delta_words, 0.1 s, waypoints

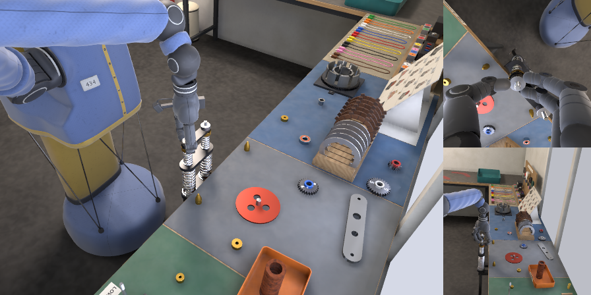R -77 641 708, 0 100 0, -23 0 97, 19, tips 0 -23 158, 15 20 161, -15 18 160. Base. Camera 782, 2 68 73, 100 -3 0

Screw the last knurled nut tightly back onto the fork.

R near 1 cw 24 close 15t500506496i500490495m500493497 B500500500
